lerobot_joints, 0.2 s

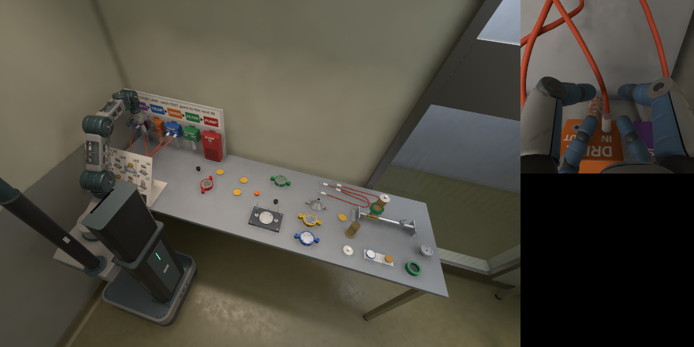R joints 70 10 30 69 -1 76 -38, 199 -624 195, 2 -9 -100, 75 -65 7, 46, tips 0 -33 157, 32 0 157, 0 32 157, -32 0 157. Torso joints 593. Base. Camera -811 338 1183, 15 -65 -75, -96 -29 6
{"j1.pos": 70.3, "j2.pos": 10.0, "j3.pos": 30.1, "j4.pos": 68.6, "j5.pos": -1.2, "j6.pos": 76.1, "j7.pos": -38.1, "grip.pos": 29, "thumb_x.pos": 0.0, "thumb_y.pos": -33.0, "thumb_z.pos": 157.1, "index_x.pos": 32.4, "index_y.pos": 0.0, "index_z.pos": 157.2, "middle_x.pos": 0.0, "middle_y.pos": 31.9, "middle_z.pos": 157.1, "ring_x.pos": -31.6, "ring_y.pos": 0.0, "ring_z.pos": 157.4, "t1.pos": 593.0, "forward.pos": 0.0, "left.pos": 0.0, "turn_left.pos": 0.0}

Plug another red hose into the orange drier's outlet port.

{"j1.pos": 70.7, "j2.pos": 10.6, "j3.pos": 24.5, "j4.pos": 73.8, "j5.pos": 2.2, "j6.pos": 75.8, "j7.pos": -47.5, "grip.pos": 28, "thumb_x.pos": 0.0, "thumb_y.pos": -32.4, "thumb_z.pos": 157.7, "index_x.pos": 32.0, "index_y.pos": 0.0, "index_z.pos": 157.1, "middle_x.pos": 0.0, "middle_y.pos": 31.9, "middle_z.pos": 157.5, "ring_x.pos": -31.8, "ring_y.pos": 0.0, "ring_z.pos": 157.1, "t1.pos": 592.9, "forward.pos": 0.0, "left.pos": 0.0, "turn_left.pos": 0.0}
